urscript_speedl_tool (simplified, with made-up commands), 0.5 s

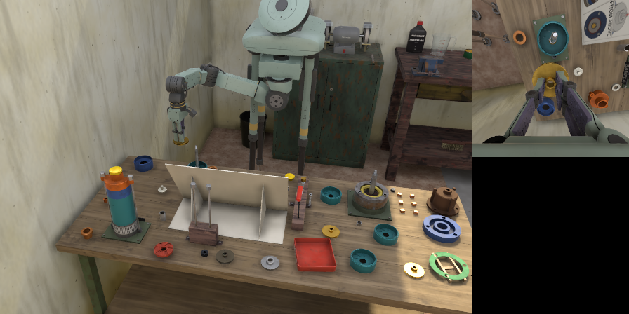R -249 906 1617, 1 100 0, -38 0 -92, 19. Base. Camera 1142, 0 53 85, 100 0 0

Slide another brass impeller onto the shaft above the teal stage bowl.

speedl(in_tool([0.146, 0.012, -0.018, 0.00, -0.02, 0.11]), a=5)
rq_move(223)
set_base([0.000, 0.000, 0.000])
